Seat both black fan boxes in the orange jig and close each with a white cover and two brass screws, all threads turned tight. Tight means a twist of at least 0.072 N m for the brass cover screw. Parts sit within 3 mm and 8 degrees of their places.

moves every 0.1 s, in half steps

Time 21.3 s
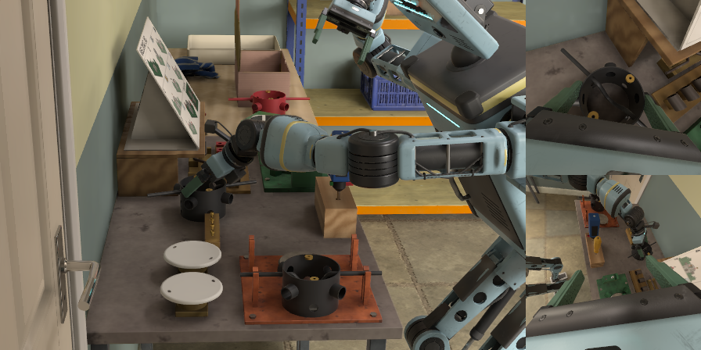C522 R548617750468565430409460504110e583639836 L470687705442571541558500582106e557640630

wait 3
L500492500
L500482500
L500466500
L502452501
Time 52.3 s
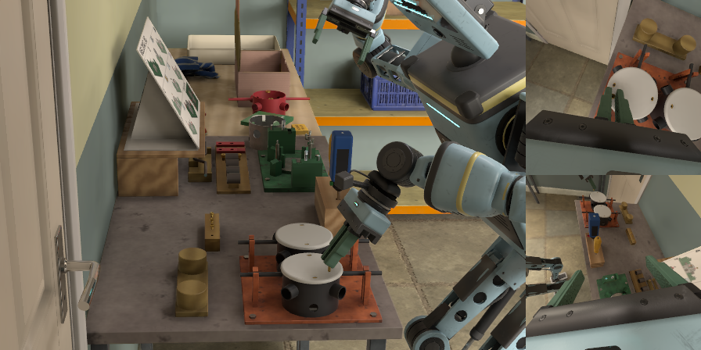C522 R548617750468564430409460504110e582639836 L534675589444582488479500598008e630631553

hold
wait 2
L492500500
L484502499
L478504498
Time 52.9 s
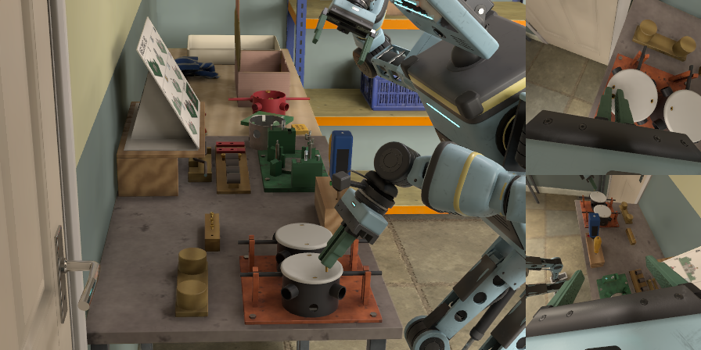C522 R548617750468564430409460504110e582639836 L533675588444582488479500598008e628631553

L476504497
L480504496
L488504499
L494506498
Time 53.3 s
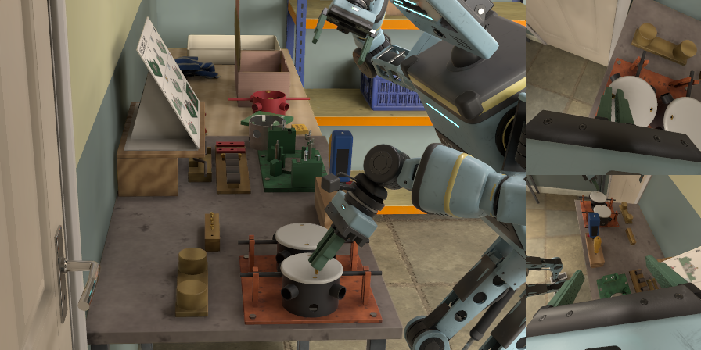C522 R548617750468565430409460504110e582639836 L529676588444582488479500598008e625631554

L496506499
L498508499
L500510500
L500512500
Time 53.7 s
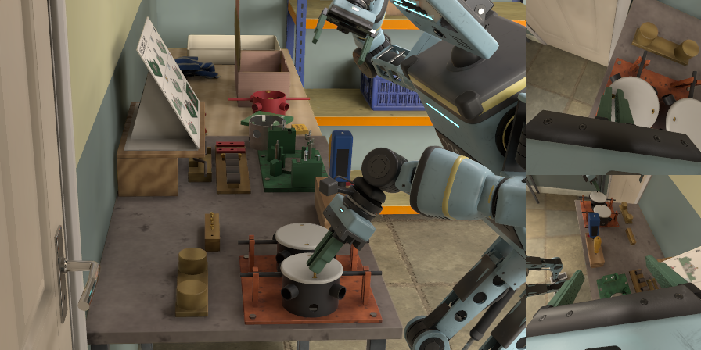C522 R548617750468565430409460504110e582639836 L528678588444582488479500598008e624631554

L500512500
hold
hold
hold
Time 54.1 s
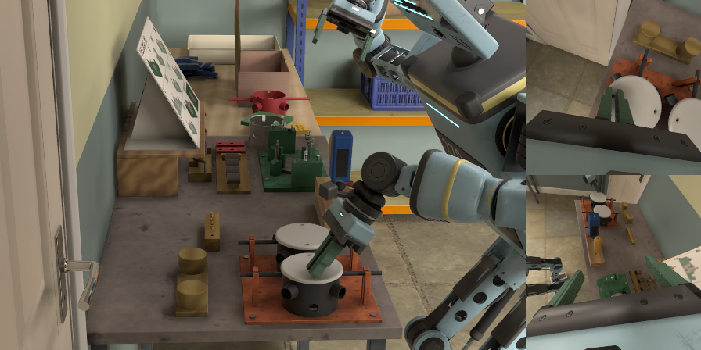C522 R548617750468564430409460504110e582639836 L528679588444582488479500598008e624632554

L500500500500500500513
hold
hold
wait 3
L500492500
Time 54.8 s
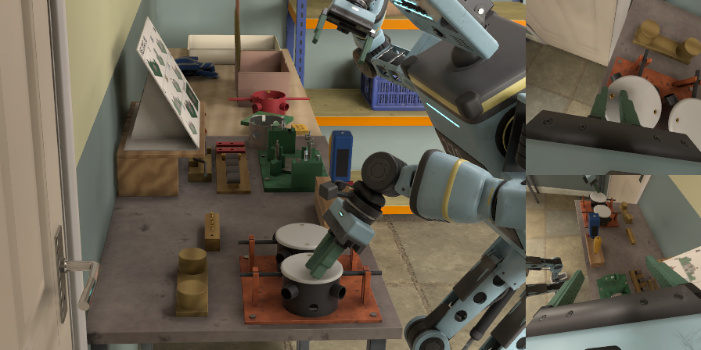C522 R548617750468564430409460504110e582639836 L528679588444582488479500598021e624632554

L500484500
L500476500
L499472502
L492472512500504500500
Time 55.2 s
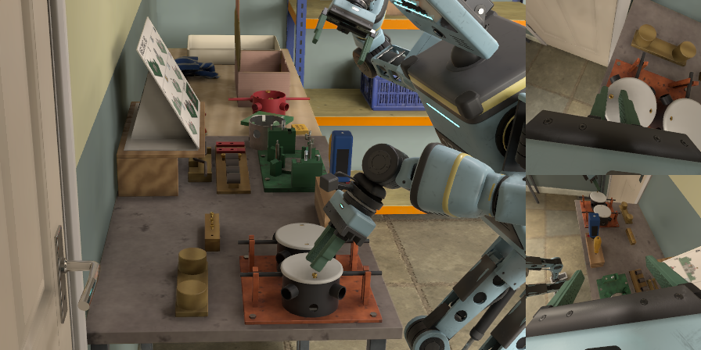C522 R548617750468564430409460504110e582639836 L528675588444582488479500598021e624631554

L481478528500510500500e475484505
L465486554500514500500e450480512
L450490577500518500500
L444498592501518498500
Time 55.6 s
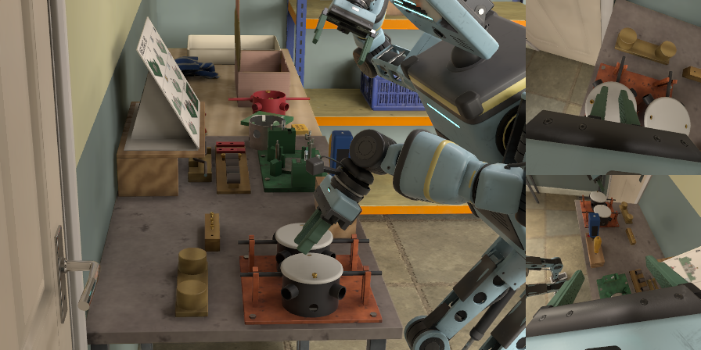C522 R548617750468565430409460504110e583639836 L521671599443582494489500599021e615628557

L442504596500518500500
L443510594500518500500
L445510594500518500500e420496545
L447514595502516501500e425496549
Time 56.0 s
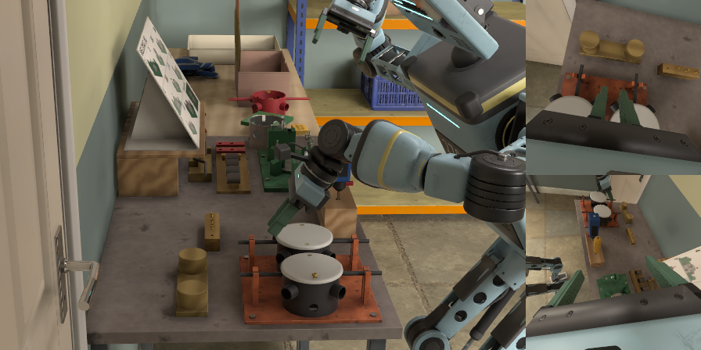C522 R548617750468565430409460504110e583639837 L509673619443582501503500600021e596627565

L447514595501516502500e425504555
L449520595500516500500e429510558
L451526594500516500500e431512563
L454528593499514502500e439512563
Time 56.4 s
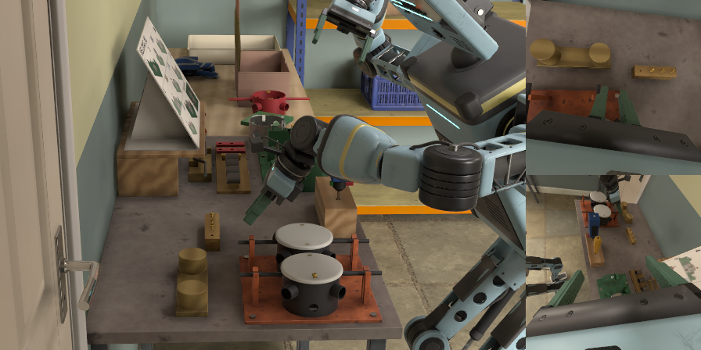C522 R548617750468565431409460504110e583639837 L498677640444582508514500599021e580628578

L454532591499514502500e442516568
L458536584500514500500e452520563
L466536573500512500500e460522559
L473528555502510501500e472518544
